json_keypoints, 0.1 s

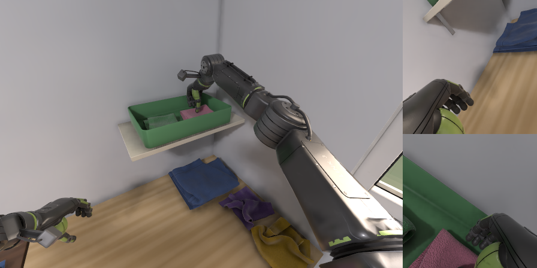R 739 -197 1193, 9 1 -100, 98 17 9, 44, tips 15 17 124, 21 76 125, 4 76 125, -12 76 122, -27 78 110. L 453 236 990, 9 -4 -100, -93 34 -9, 51, tips 15 -14 125, 21 -80 125, 4 -80 125, -12 -80 121, -27 -82 110. Base. Head -18 32. Camera 110 -26 1461, 80 -26 -53, -31 -95 0
{"right": {"points": [728.7, -198.5, 1312.2, 707.8, -202.7, 1189.9, 770.4, -191.6, 1195.5], "thumb": [15.2, 17.4, 124.4], "index": [20.6, 76.1, 125.1], "middle": [4.2, 76.2, 125.3], "ring": [-12.1, 76.3, 121.8], "little": [-27.3, 78.3, 109.6]}, "left": {"points": [443.0, 240.9, 1109.0, 420.3, 248.3, 986.2, 486.3, 224.0, 992.8], "thumb": [15.1, -14.0, 124.5], "index": [20.9, -79.6, 125.3], "middle": [4.1, -79.6, 125.3], "ring": [-12.3, -79.8, 121.5], "little": [-27.2, -81.7, 109.5]}, "base": [0.0, 0.0, 0.000], "head": [-0.314, 0.560]}

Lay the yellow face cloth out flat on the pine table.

{"right": {"points": [731.0, -198.3, 1313.2, 711.5, -201.9, 1190.7, 773.7, -190.9, 1196.9], "thumb": [14.8, 17.0, 124.3], "index": [20.4, 76.6, 125.3], "middle": [4.3, 76.3, 125.7], "ring": [-12.2, 75.7, 121.4], "little": [-27.3, 78.5, 109.6]}, "left": {"points": [443.1, 240.9, 1109.2, 420.1, 248.3, 986.4, 486.6, 223.9, 993.1], "thumb": [15.2, -14.0, 124.6], "index": [20.9, -79.6, 125.2], "middle": [4.1, -80.0, 125.3], "ring": [-12.6, -80.1, 121.1], "little": [-27.1, -81.9, 109.5]}, "base": [-0.2, 0.0, 0.000], "head": [-0.313, 0.561]}
